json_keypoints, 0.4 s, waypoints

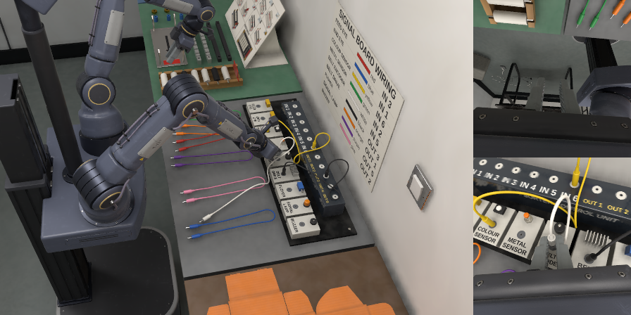R 624 1 88, 63 30 -72, 42 -91 -1, 11. L 320 404 217, -56 0 -83, 1 -100 0, 22. Base. Camera 213 -1123 1328, 16 66 -73, 98 -21 3
{"right": {"points": [549.1, -34.7, 174.0, 618.0, 14.7, 87.8, 630.9, -13.0, 87.6]}, "left": {"points": [387.6, 404.3, 316.1, 320.0, 382.8, 217.0, 319.8, 424.8, 217.0]}, "base": [0.0, 0.0, 0.000]}

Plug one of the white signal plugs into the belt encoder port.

{"right": {"points": [549.4, -34.7, 166.7, 621.5, 10.4, 81.4, 630.0, -8.1, 81.3]}, "left": {"points": [387.6, 404.2, 316.1, 320.0, 382.7, 217.0, 319.7, 424.7, 217.0]}, "base": [-0.1, -0.1, 0.000]}
